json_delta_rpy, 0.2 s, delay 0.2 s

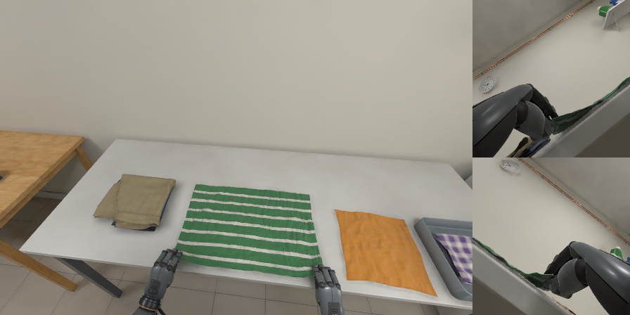R 413 -234 829, 91 7 -41, 40 4 91, 0, tips 16 39 123, 24 55 125, 6 54 125, -13 53 121. L 403 256 830, 90 -12 -42, -41 8 -91, 0, tips 17 -39 123, 24 -55 125, 6 -55 125, -13 -53 120. Base. Head 7 43. Camera 132 10 1596, 73 9 -68, 12 -99 0

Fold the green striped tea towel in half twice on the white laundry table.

{"right": {"position": {"x": 0.7, "y": 0.0, "z": 2.7}, "grip": 0.13, "thumb": {"thumb_x": -2.5, "thumb_y": -2.6, "thumb_z": 0.5}, "index": {"index_x": 0.3, "index_y": 2.3, "index_z": 0.5}, "middle": {"middle_x": 0.0, "middle_y": 4.6, "middle_z": 1.2}, "ring": {"ring_x": -0.2, "ring_y": 3.6, "ring_z": 0.0}}, "left": {"position": {"x": 0.9, "y": -0.1, "z": 1.8}, "grip": 0.15, "thumb": {"thumb_x": -1.2, "thumb_y": 2.4, "thumb_z": 0.0}, "index": {"index_x": 0.4, "index_y": -2.7, "index_z": -0.3}, "middle": {"middle_x": 0.0, "middle_y": -3.3, "middle_z": 0.0}, "ring": {"ring_x": -0.3, "ring_y": -3.3, "ring_z": 0.1}}}
